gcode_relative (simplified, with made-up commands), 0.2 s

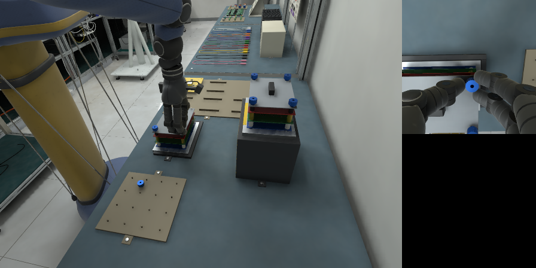R 531 -432 106, 0 0 -100, -38 -93 0, 11, tips 0 -17 177, 15 17 178, -15 16 179. Base. Camera 570 -1029 538, 3 78 -62, 99 -10 -7

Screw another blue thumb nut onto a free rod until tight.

G91 G1 X-1.4 Y0.4 Z-0.6 A-0.2 B0.2 C14.7 S0.0
